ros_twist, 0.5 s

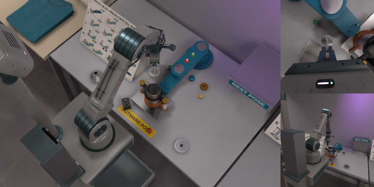R 535 72 135, 0 0 -100, -74 -67 0, 11. Base. Camera -160 -522 1555, 32 33 -89, 68 -73 -3

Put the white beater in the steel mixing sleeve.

twist: {linear: {x: -0.061, y: -0.052, z: 0.209}, angular: {x: 0.00, y: 0.00, z: 0.35}}
gripper: {position: 0.000}
cmd_vel: {linear: {x: 0.000, y: 0.000}, angular: {z: 0.000}}
